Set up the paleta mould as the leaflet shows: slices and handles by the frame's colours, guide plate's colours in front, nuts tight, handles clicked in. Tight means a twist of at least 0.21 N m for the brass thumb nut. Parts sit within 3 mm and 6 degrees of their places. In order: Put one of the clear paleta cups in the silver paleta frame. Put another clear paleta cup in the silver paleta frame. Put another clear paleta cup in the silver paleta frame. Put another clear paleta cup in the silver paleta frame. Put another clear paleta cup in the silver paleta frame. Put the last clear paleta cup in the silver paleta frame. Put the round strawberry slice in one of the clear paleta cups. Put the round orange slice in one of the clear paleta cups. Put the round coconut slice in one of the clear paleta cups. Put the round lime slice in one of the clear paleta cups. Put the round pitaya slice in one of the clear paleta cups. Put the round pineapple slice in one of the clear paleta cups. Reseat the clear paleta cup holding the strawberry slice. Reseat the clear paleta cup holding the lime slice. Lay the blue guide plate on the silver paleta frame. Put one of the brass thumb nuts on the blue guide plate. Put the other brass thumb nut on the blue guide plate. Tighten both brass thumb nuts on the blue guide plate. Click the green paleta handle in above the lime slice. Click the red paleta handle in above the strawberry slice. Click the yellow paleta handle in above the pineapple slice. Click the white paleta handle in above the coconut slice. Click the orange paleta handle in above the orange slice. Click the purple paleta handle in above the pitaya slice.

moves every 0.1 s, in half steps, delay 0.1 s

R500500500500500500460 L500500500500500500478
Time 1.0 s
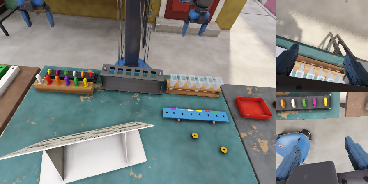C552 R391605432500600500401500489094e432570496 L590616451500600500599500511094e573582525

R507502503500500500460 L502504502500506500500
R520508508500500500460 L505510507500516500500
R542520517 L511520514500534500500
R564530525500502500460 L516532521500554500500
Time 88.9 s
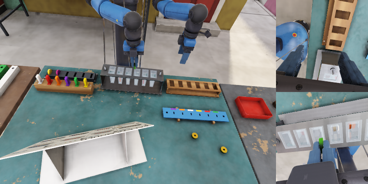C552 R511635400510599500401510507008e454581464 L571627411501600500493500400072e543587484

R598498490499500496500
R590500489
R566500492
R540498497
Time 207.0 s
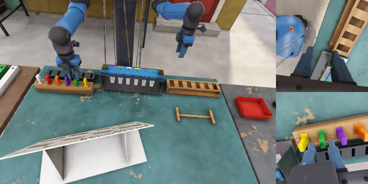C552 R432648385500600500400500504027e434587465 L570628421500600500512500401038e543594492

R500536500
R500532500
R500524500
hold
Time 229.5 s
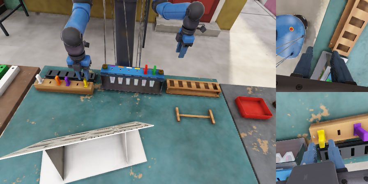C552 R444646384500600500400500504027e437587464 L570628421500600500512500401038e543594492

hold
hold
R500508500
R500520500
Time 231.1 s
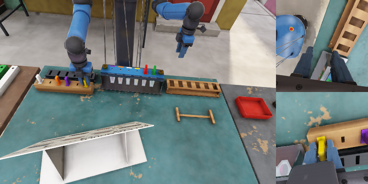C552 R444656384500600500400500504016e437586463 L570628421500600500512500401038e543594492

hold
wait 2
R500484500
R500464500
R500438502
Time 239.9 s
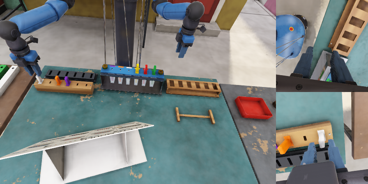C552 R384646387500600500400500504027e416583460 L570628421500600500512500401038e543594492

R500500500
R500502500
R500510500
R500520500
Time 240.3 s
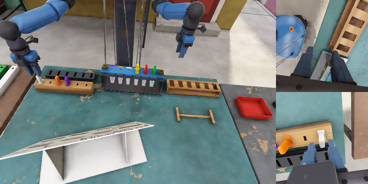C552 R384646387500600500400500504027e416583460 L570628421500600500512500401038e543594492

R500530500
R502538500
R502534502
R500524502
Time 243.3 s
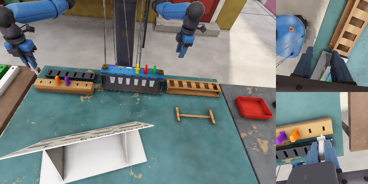C552 R388629387500600500400500504015e418583460 L570628421500600500512500401038e543594492

R579470508
R598486510500502500500
R606496511
R606500513
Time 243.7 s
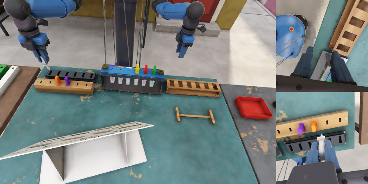C552 R408624389499600500400499505015e426587465 L570628421500600500512500401038e543594492

R604500513
R604500511502502498500
R606502511
R606500511
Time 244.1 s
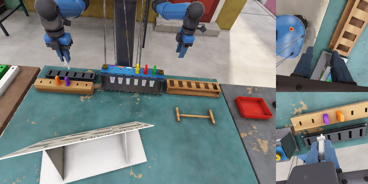C552 R428624392499600500400499506015e432588468 L570628421500600500512500401038e543594492

R606500513
R606500513
R604500511500502498500
R604500511
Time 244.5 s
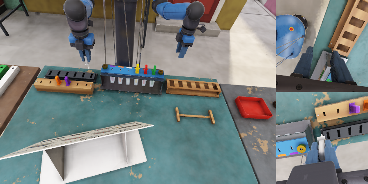C552 R455624395499600500400499506015e440589470 L570628421500600500512500401038e543594492

R606502511
R606504511
R604508511
R602512512
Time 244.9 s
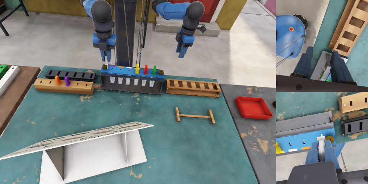C552 R478626398500600500400500507015e448587468 L570628421500600500512500401038e543594492

R600514510
R591512509
R569510508
R542506504
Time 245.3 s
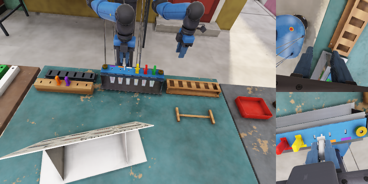C552 R497628400500600500400500507015e454585467 L570628421500600500512500401038e543594492

R519502503500500500500
hold
hold
hold
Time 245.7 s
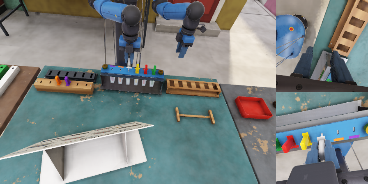C552 R500629400500600500400500507015e457584466 L570628421500600500512500401038e543594492

R500510500
R500518500
R500524500
R498530500
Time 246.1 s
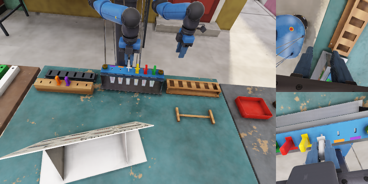C552 R500632400500600500400500507015e457584466 L570628421500600500512500401038e543594492

R498536500
R500536500
R500530502
R500524502
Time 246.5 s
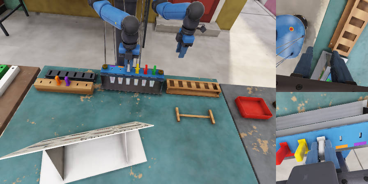C552 R500640400500600500400500507015e456585467 L570628421500600500512500401038e543594492

R500518500
R498522500
hold
hold
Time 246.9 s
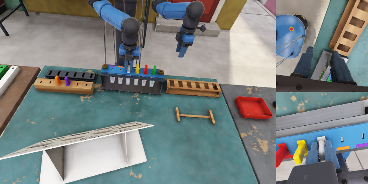C552 R501641401500600499400500507015e456585467 L570628422500600500512500401038e543594492

R497514496
R497508496
R497500496
R497494496
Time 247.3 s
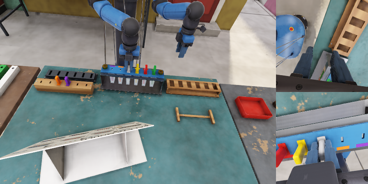C552 R501641401500600500400500507015e456585467 L570628421500600500512500401038e543594492

hold
hold
hold
R499494496500502500512
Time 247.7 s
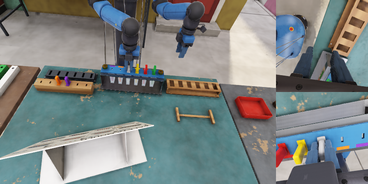C552 R501641401500600500400500507015e456585467 L570628421500600500512500401038e543594492

hold
hold
hold
hold
R498498500
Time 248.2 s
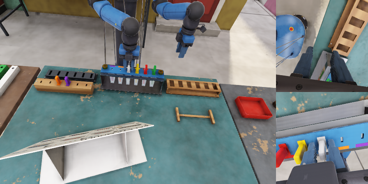C552 R500640400500600500400500507027e456585467 L570628421500600500512500401038e543594492

hold
hold
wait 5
R501488492
R498476478
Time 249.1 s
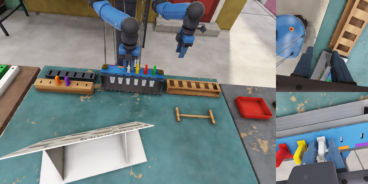C552 R500640400500600500400500507027e456585467 L570628421500600500512500401038e543594492

R493462461
R483456452
R466466460500498500500
R446484473
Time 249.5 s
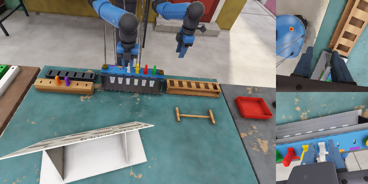C552 R496631391500600500400500507027e457581460 L570628421500600500512500401038e543594492

R422500486
R404512496
R398520499
R396520497
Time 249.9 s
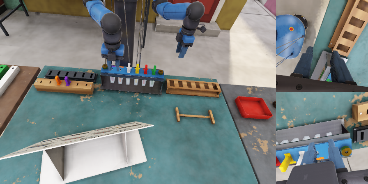C552 R479633389500600500400500507027e451584461 L570628421500600500512500401038e543594492

R396520497500498500500
R398520497
R398520497
R398518497498500502500
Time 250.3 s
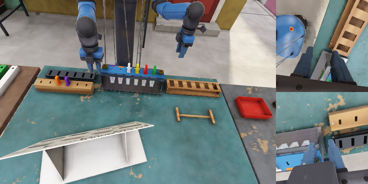C552 R456637388501600501400501506027e442587465 L570628421500600500512500401038e543594492

R396518499
R396520499
R396520497500498500500
R398518497
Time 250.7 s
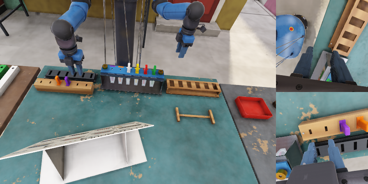C552 R433642387500600500400500505027e435588467 L570628421500600500512500401038e543594492

R402516496
R410516496
R431512499
R457506500
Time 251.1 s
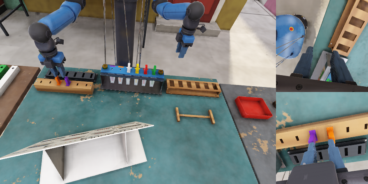C552 R411646386501600500400501505027e427586464 L570628421500600500512500401038e543594492

R482502499
hold
R500500500500498502500
hold
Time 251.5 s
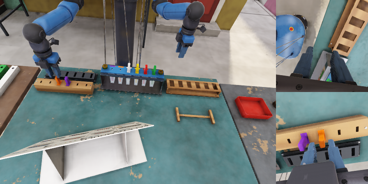C552 R408646386500600500400500504027e426586464 L570628421500600500512500401038e543594492

hold
R500508500
R500520500
R500532500
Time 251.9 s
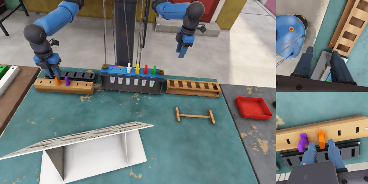C552 R408649386500600500400500504027e426586464 L570628421500600500512500401038e543594492

R500538500
R500534500
R500524500
R500512500
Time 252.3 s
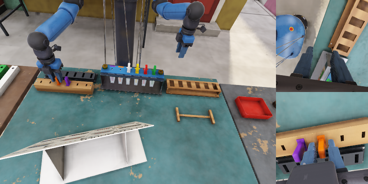C552 R408656386500600500400500504027e426586463 L570628421500600500512500401038e543594492

hold
hold
R500498500498500500479
hold
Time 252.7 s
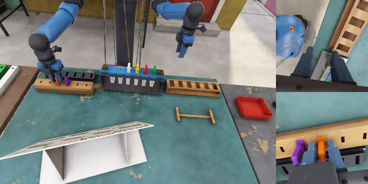C552 R408656386500600500400500504027e426586463 L570628421500600500512500401038e543594492

hold
hold
hold
hold
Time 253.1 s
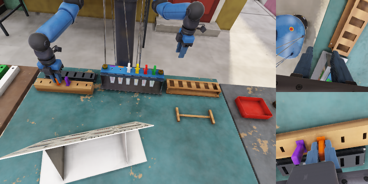C552 R408656386500600500400500504015e426586463 L570628421500600500512500401038e543594492

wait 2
R500484500
R500464500
R500438502
R500414502
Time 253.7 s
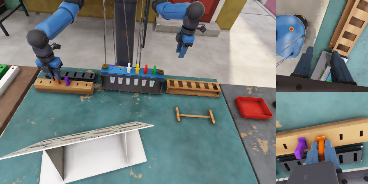C552 R408651386500600499400500504015e426586464 L570628421500600500512500401038e543594492

R507402503
R515404503
R534424506
R555446510
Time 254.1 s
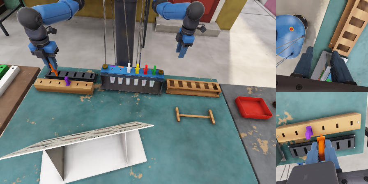C552 R410630386500600499400500504015e426586464 L570628421500600500512500401038e543594492

R580470516
R597488517502502500500
R605496519
R606500521
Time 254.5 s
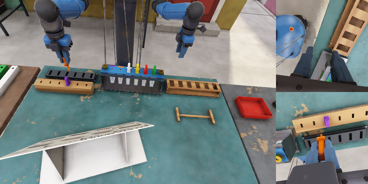C552 R432624390499600500400499505015e434588467 L570628421500600500512500401038e543594492

R605500519500502498500
R605500519
R605500519500502498500
R605500519
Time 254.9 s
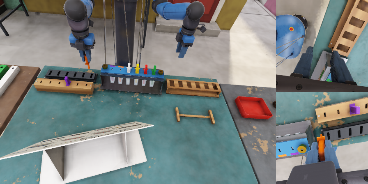C552 R452624394499600500400499506015e439589470 L570628421500600500512500401038e543594492

R605502519
R605506517502502500500
R601514518
R591520518500500498500
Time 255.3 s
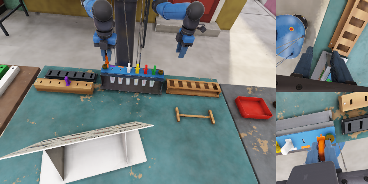C552 R476626399499600500400499507015e446588470 L570628421500600500512500401038e543594492

R567516512
R540510507
R519504503
R504502501
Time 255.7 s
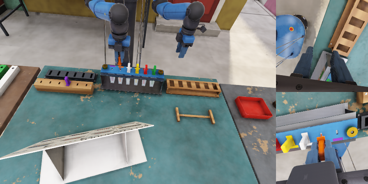C552 R489629401500600500400500507015e451587470 L570628421500600500512500401038e543594492

hold
hold
R498508500
R496518501
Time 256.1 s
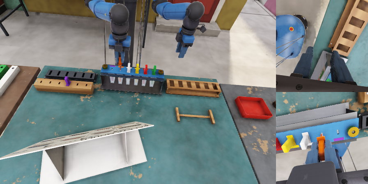C552 R489629401500600500400500507015e451587470 L570628421500600500512500401038e543594492

R498524498
R500528500
R500534500
R500538500
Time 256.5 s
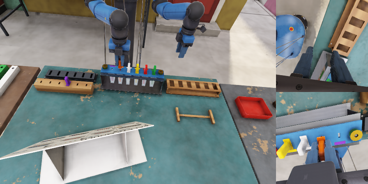C552 R489635401500600500400500507015e450588470 L570628421500600500512500401038e543594492

R500532500
R500524500
R500520500
R498520500
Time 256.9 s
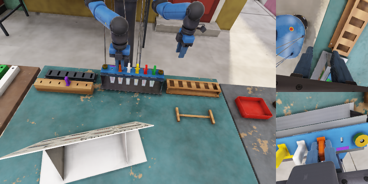C552 R489641401500600500400500507015e450588471 L570628421500600500512500401038e543594492

R498520498
hold
R495514497
R495508497
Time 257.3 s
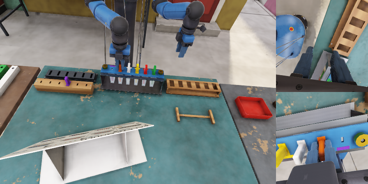C552 R489641402500600500400500507015e450588471 L570628421500600500512500401038e543594492

R495500497
R495494497
hold
hold
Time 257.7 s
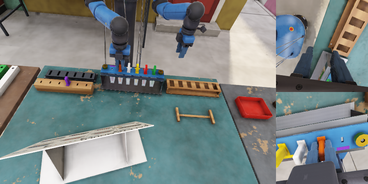C552 R489641402500600500400500507015e450588471 L571629421500600500512500401038e543594492

R497494496
hold
R497494496500500500512
hold
hold
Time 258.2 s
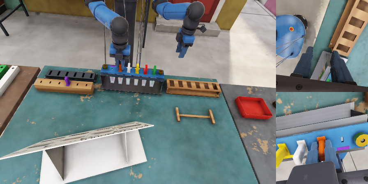C552 R489641402500600500400500507015e450588471 L570628421500600500512500401038e543594492

hold
hold
hold
hold
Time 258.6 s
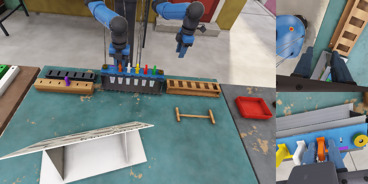C552 R488640401500600500400500507027e450588471 L570628421500600500512500401038e543594492

hold
hold
R498488490
R496476476
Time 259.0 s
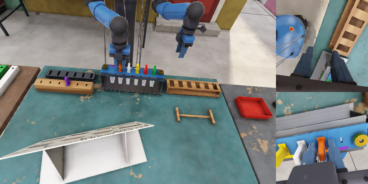C552 R489639400500600500400500507027e450588470 L570628421500600500512500401038e543594492

R491462461
R485456454
R468468459
R446488471
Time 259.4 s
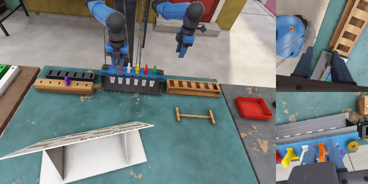C552 R485632391500600500400500507027e451585463 L570628421500600500512500401038e543594492

R422506484
R405518491500498500500
R397524495
R397526495
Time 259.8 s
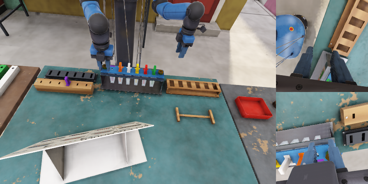C552 R468634389501600500400501506027e446586464 L570628421500600500512500401038e543594492

R397526495498498502500
R397526495
R397526495500498502500
R397526495
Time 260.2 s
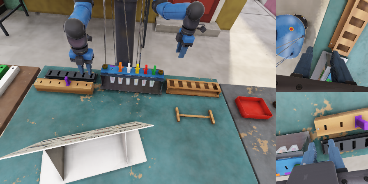C552 R442641387500600500400500504027e436588466 L570628421500600500512500401038e543594492

R401524494500498500500
R407522495
R432516496
R459510497
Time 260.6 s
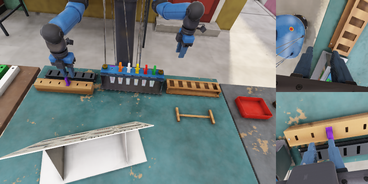C552 R423645386501600501400501504027e431587465 L570628421500600500512500401038e543594492

R482504499
hold
R500498500
hold
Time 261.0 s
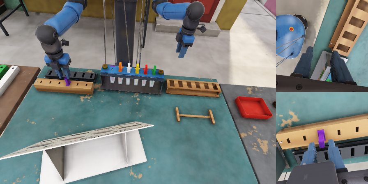C552 R420646386500600500400500503027e430587465 L570628421500600500512500401038e543594492

hold
hold
R500508500
R502520498
R502530498
